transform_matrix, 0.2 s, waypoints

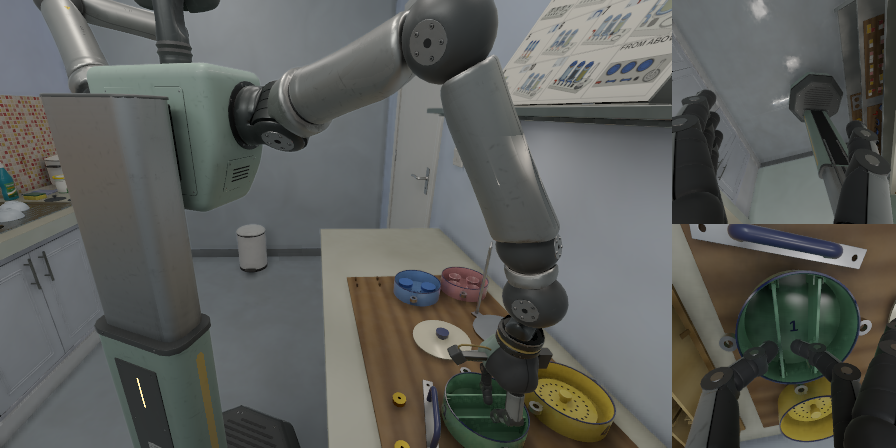R -44 -682 895, 10 3 -99, 93 34 10, 12, tips 0 -15 145, 23 99 132, 0 14 147, -23 101 130. L 429 360 1304, 0 0 -100, 0 -100 0, 126, tips 0 76 145, 23 -74 147, 0 -74 147, -23 -74 147. Base. Camera -500 -547 1367, 88 31 -35, 34 -94 2
right matrix: -0.345 0.933 0.099 -0.044 0.938 0.344 0.030 -0.682 -0.006 0.103 -0.995 0.895; gripper: 0.012; thumb: 0.000 -0.015 0.145; index: 0.023 0.099 0.132; middle: 0.000 0.014 0.147; ring: -0.023 0.101 0.130
left matrix: 1.000 0.000 -0.002 0.429 0.000 -1.000 0.001 0.360 -0.002 -0.001 -1.000 1.304; gripper: 0.126; thumb: 0.000 0.076 0.145; index: 0.023 -0.074 0.147; middle: 0.000 -0.074 0.147; ring: -0.023 -0.074 0.147
base: 0.000 0.000 0.000

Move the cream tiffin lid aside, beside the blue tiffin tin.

right matrix: -0.346 0.933 0.101 -0.017 0.938 0.344 0.031 -0.674 -0.005 0.105 -0.994 0.906; gripper: 0.014; thumb: 0.000 -0.017 0.145; index: 0.023 0.102 0.130; middle: 0.000 0.015 0.147; ring: -0.023 0.102 0.129
left matrix: 1.000 0.000 -0.001 0.428 0.000 -1.000 -0.001 0.361 -0.001 0.001 -1.000 1.304
